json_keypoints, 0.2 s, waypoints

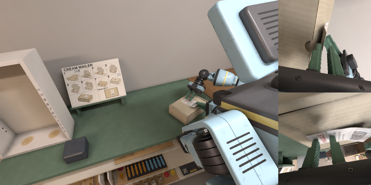R 541 -87 96, -19 70 -69, -96 -26 -1, 22. L 451 -97 101, 95 25 -21, 20 4 98, 13. Base. Camera -96 500 753, 78 -25 -58, -36 -93 -8
{"right": {"points": [563.0, -170.0, 178.8, 560.7, -81.0, 95.7, 520.6, -92.0, 95.4]}, "left": {"points": [336.9, -126.2, 126.0, 453.9, -96.0, 117.3, 447.2, -97.5, 85.0]}, "base": [0.0, 0.0, 0.000]}

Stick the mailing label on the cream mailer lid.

{"right": {"points": [561.6, -169.1, 170.8, 558.6, -81.6, 86.2, 518.4, -92.6, 86.4]}, "left": {"points": [305.6, -133.6, 128.9, 422.5, -103.1, 120.3, 415.9, -104.6, 88.0]}, "base": [-0.1, 0.1, 0.000]}
